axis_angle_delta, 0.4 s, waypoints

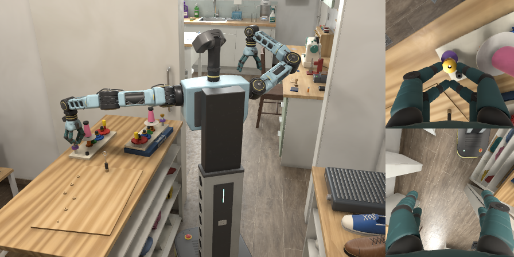R 392 -329 397, 0 0 -100, 0 100 0, 112, tips 19 -66 131, 19 66 131, -19 66 131, -19 -66 131. L 252 718 98, 0 -1 -100, 60 -80 0, 18, tips 18 17 130, 19 -18 131, -19 -6 127, -19 6 127. Base. Camera -1524 480 979, 88 -21 -43, -23 -97 -1

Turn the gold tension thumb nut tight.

right position: 0.0 0.0 0.0
left position: -0.3 1.9 0.1; rotation: 0.00 -0.01 -1.00 60.0; gripper: 0.4; thumb: 0.0 -1.5 -0.5; index: 0.0 2.4 -1.1; middle: 0.0 0.9 -0.5; ring: 0.0 -0.9 -0.5
base: 0.0 0.0 -0.1
